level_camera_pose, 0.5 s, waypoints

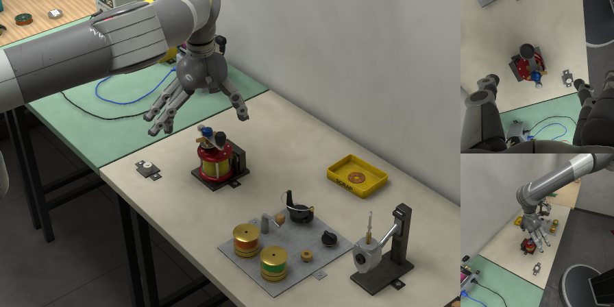R -99 984 1457, 0 100 0, -97 0 -25, 152, tips 0 -89 177, 30 124 157, 0 87 178, -30 125 157. Camera 1159, -2 60 80, 100 4 0
R475746614500600500403500475152t500500500i500500500m500500500r500500500

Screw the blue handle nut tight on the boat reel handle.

R476747614500600500414500449115t500517499m500477500r500499500
